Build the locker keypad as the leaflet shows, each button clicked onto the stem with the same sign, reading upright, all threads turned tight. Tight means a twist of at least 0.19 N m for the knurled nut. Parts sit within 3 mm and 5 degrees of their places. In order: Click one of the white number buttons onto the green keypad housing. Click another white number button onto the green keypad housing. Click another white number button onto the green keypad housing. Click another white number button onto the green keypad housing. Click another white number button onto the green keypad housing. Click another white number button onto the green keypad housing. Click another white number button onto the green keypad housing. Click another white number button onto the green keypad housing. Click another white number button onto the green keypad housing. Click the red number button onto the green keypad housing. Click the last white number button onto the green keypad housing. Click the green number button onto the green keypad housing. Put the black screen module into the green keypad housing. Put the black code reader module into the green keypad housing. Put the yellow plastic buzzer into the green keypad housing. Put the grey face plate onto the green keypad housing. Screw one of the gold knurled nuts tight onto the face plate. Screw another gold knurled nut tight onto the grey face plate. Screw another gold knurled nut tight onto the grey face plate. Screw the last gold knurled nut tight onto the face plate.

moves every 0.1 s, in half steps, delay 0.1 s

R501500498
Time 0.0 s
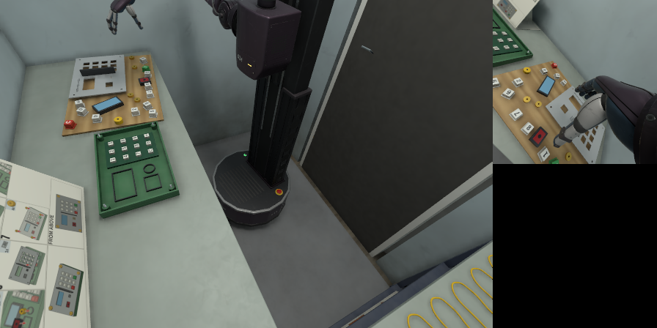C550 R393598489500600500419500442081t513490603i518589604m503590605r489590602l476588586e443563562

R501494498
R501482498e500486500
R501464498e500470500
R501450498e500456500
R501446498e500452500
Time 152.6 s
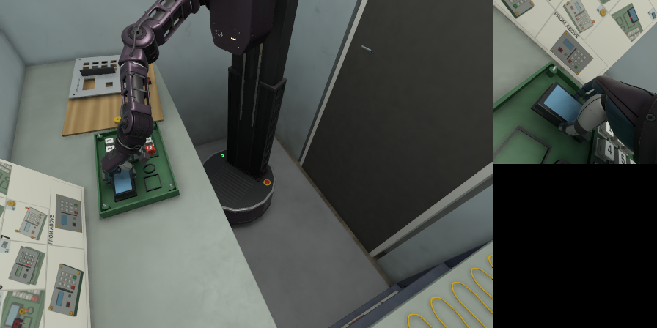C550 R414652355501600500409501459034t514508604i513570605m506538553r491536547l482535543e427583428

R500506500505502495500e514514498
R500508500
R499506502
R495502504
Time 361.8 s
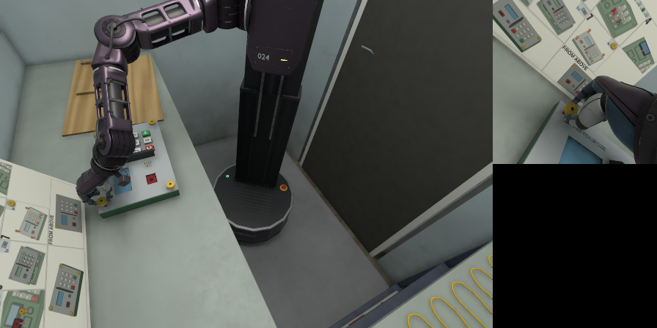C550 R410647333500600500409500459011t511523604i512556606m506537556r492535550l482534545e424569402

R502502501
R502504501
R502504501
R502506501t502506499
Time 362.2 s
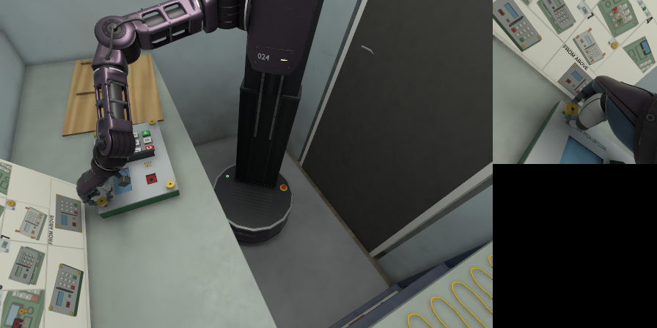C550 R410648333500600500409500459011t511523604i512556606m506537556r492535550l482534545e425570402

R502508501
R502506501
R502504501
R503502503
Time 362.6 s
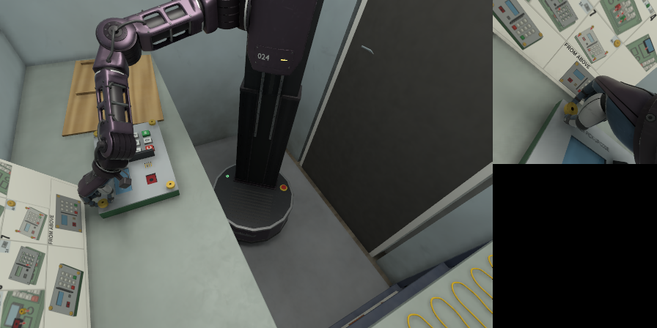C550 R410649333500600500409500459011t512523604i512556606m506537556r492535550l482534545e425571402

hold
hold
R525502491497500488500t500503499i500497499
R541502484495500481500t500499500i500499500
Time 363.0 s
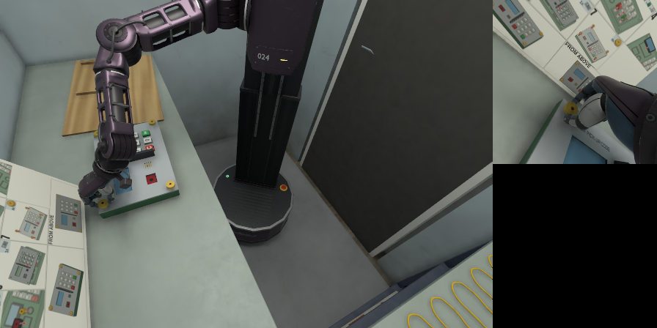C550 R410649333500600500409500459011t513524604i512557606m506537556r492535550l482534545e425571402

R531502498501500487500t500496500i500501500
R504500522509500502500t500493501i501499500e497490503
R489498543517500508500i501498499
R483498550519500507500t500497500
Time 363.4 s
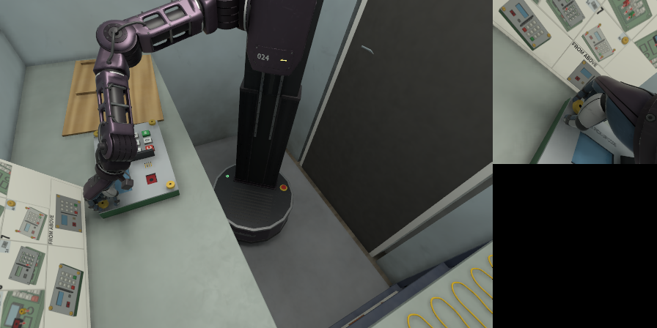C550 R414650333505600501409505459019t513521604i514567607m506537556r492535550l482534545e425570401

R462498527509500516500i499492499
R448496492494500524500i499490499
R468500465486500516500i500497500m500500502r500500502l500500501
R501500460484500500500i500499500m500499504r500500503
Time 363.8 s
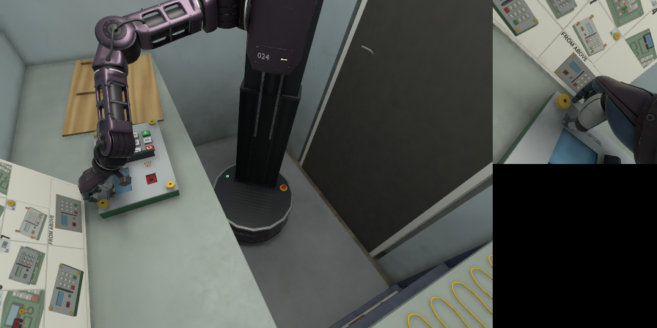C550 R405650336494600504409496459017t512519604i512561605m506537556r492535550l482534545e425571401

R519500457481500493500m500500504
R523496456481500493500t506501501m500500503l500500501
R543496476491500484500t511505501r500500501l500500501
R557498505504500476500t513510501l500500501
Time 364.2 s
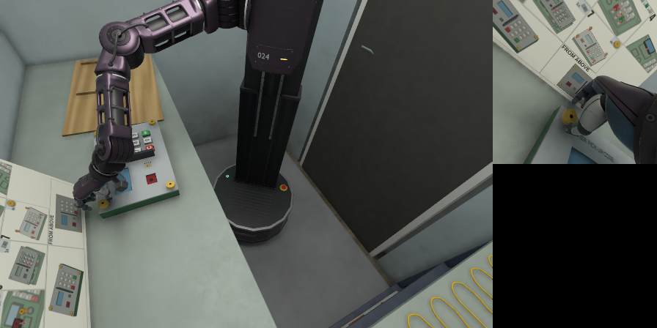C550 R408650329498600493409496459025t507511605i513560606m506537560r492535553l482534547e427573400

R538500531512500484500t504506500r500499502l500500501e487486512
R503498541515498500500t499501500m500500501r500499502l500500501e489486511
R486496547519498507500l501499502e490486509
R479498552521500509500
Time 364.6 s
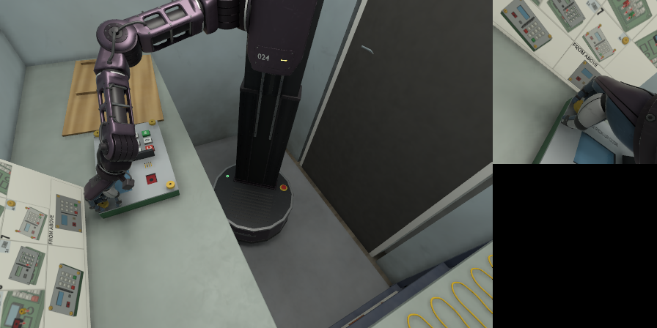C550 R414650332506600500409505458019t514519605i515565606m506537561r492534555l481534548e425570401

R461498530509502516500i498491499
R446498494494500524500i499489499
R466500468486500516500i500497499l500499501
R503500458484500502500
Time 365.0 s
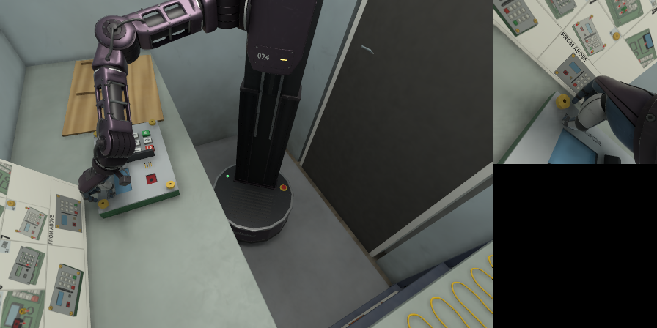C550 R406650337496600505409499459017t513519605i513560605m506537562r492534555l482533549e425570402

R519498457482500495500i500502500
R523498456481500493500
R543498476491500484500t511505500
R561498504504500476500t513511499
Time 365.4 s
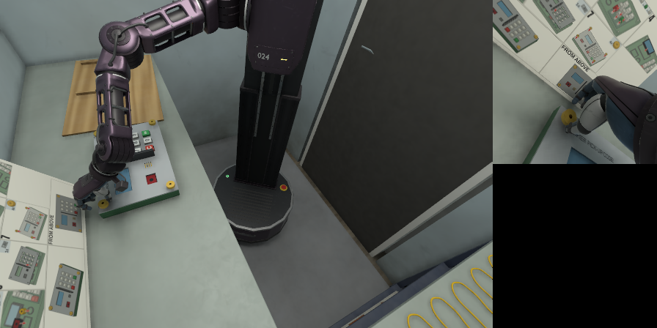C550 R408650329498600493409495459025t506510605i512560605m506537562r492534555l482533550e427573399

R538500531514500484500t505506499
R501498541516500498500t500501500m499500501e490484509
R484496546518500505500t498499500
R479498552519500509500
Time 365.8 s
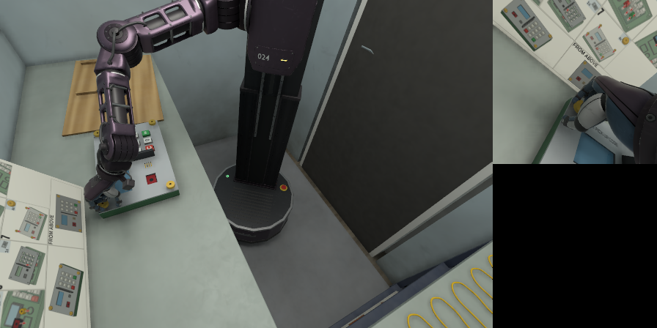C550 R414650332506600501409506459019t514519604i514565606m505537562r492534555l482532550e425570401

R463498531509500516500t499499500i499492499
R448498494494500524500i499490499
R466500466486500516500i500497500
R503500458484500502500
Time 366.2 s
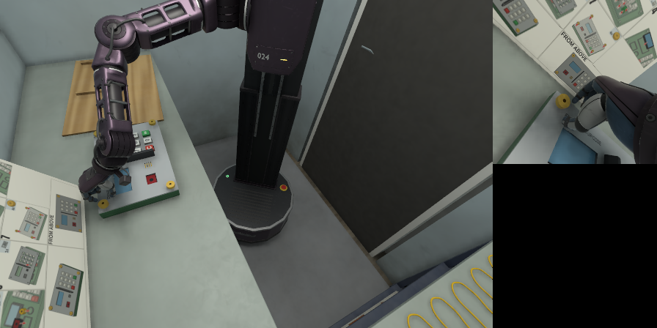C550 R405650336494600504409496459017t513518604i513560605m505537562r492534555l482532550e425571401

R519498455482500495500i500501500
R523498456481500493500t505502501
R543498476491500484500t510506501
R558500507504500476500t511512500
